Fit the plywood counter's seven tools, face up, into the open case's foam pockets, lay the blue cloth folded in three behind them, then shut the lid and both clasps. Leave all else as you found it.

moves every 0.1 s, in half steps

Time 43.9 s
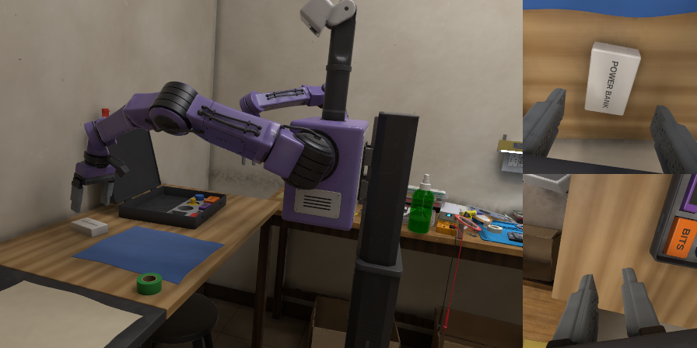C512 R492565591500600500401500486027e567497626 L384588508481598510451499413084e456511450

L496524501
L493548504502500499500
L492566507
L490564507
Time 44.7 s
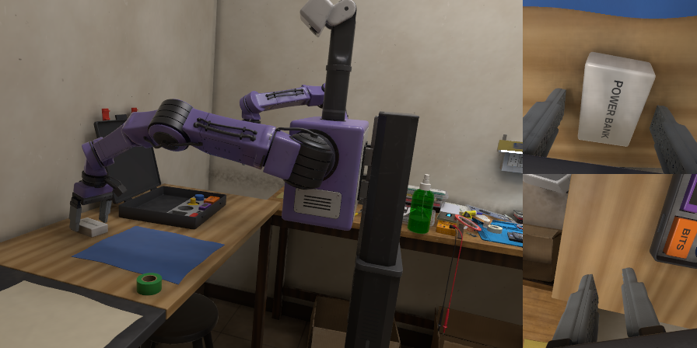C512 R492565591500600500401501486027e567497626 L382602509482598510451500413084e454521455

hold
hold
hold
L500500500500500500460
L500500500500500500460
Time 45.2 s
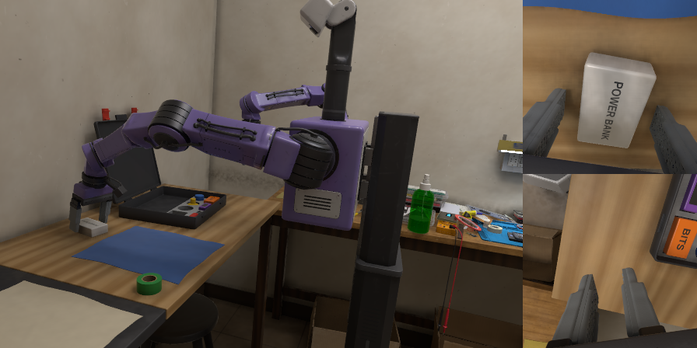C512 R492565591500600500401501486027e567497626 L382603509482598510451500413084e454521455

L500500500500500500460
L500498500500500500460
L500498500500500500490
L500498500500500500490
L502488499500500500490
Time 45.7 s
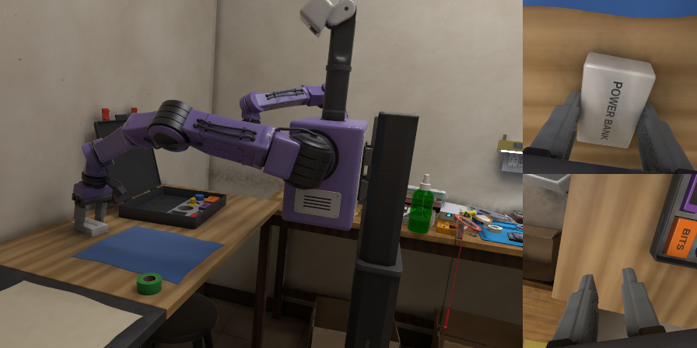C512 R492565591501600500401501486027e567497626 L382603509482598510451500413055e454521455

L503468497
L516440503500506500500
L536414514500520500500e509444470
L563410535500538500500
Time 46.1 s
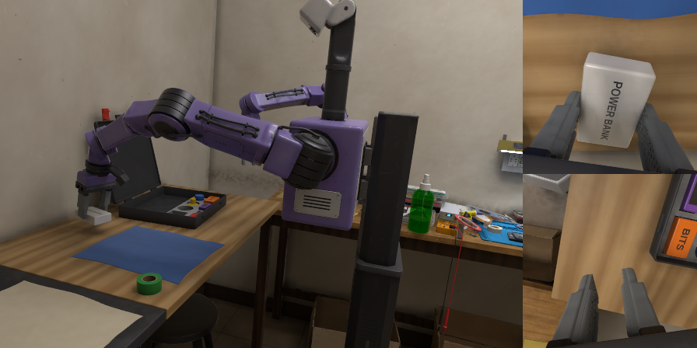C512 R492565591501600500401501486027e567497626 L386592511482598512445500416055e455515452

L587426552500556500500
L603452569499570498500
L607472576499576498500
L608484579501578497500e502496499
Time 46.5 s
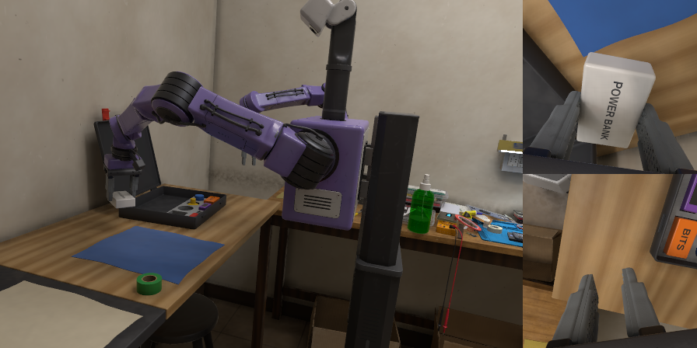C512 R492565591501600500401501486027e567497626 L403584523489598517416500446055e458506449

L608492579502578499500e499504509
L608498577502578499500e497510518
L608504577500576500500e498512528
L604512572500572500500e496520535
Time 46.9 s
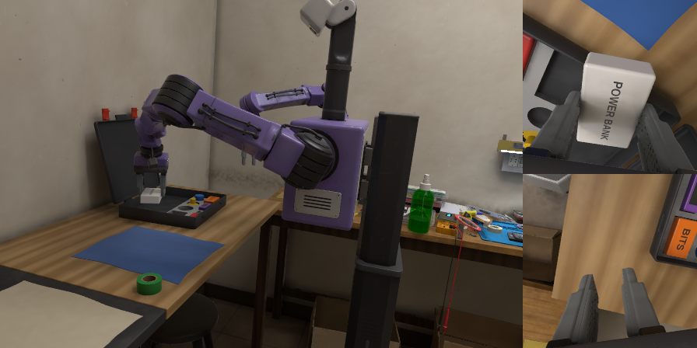C512 R492565591500600500401501486027e567497626 L422583537498598521400500492055e457507451

L596524566500568500500
L575534552500554500500
L548536533502534499500
L522528516502516499500
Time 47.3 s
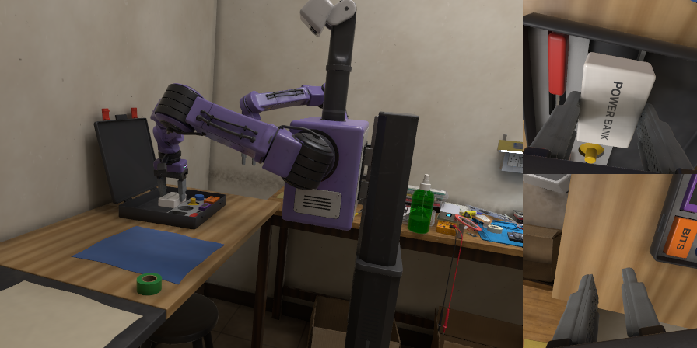C512 R492565591500600500401501486027e567497626 L434589546504598520402500521055e457512458

hold
L502504499
hold
hold
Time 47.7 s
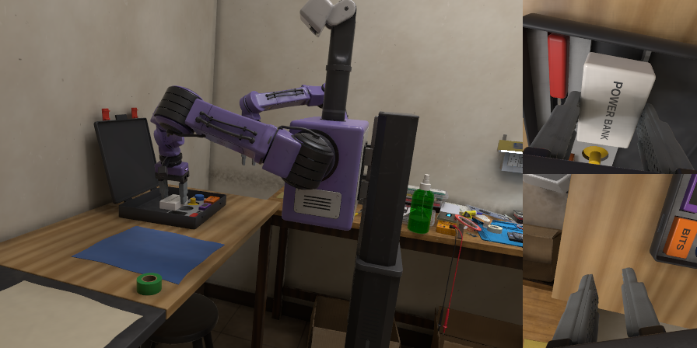C512 R492565591500600500401501486027e567497626 L435591546505598521403500524055e457513458

hold
L500516500
L500532500
L502542499
L502540499
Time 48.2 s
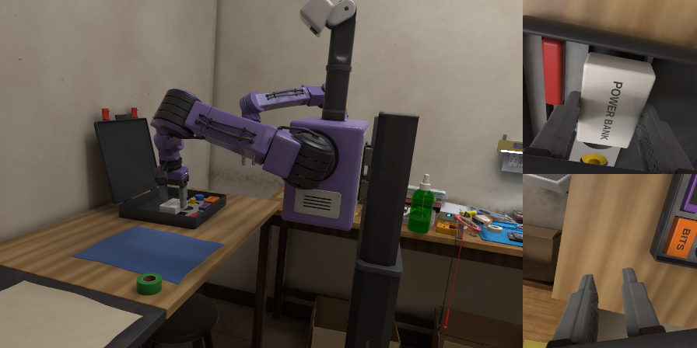C512 R492565591501600500401501486027e567497626 L435595547505598521403500523055e456515459

L502532499
L500524500
L500516500
L500510500
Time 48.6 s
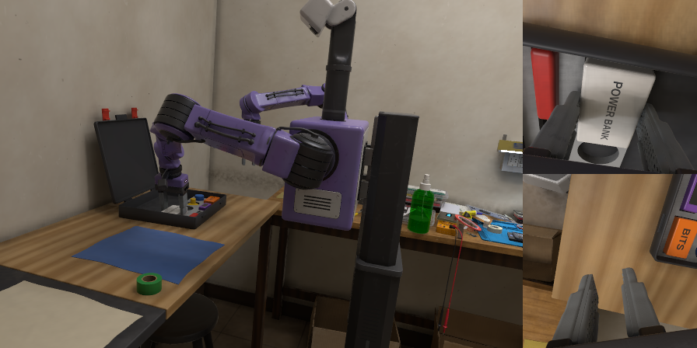C512 R492565591500600500401501486027e567497626 L435601547505598521403500524055e456517460

hold
hold
hold
L500500500500500500510
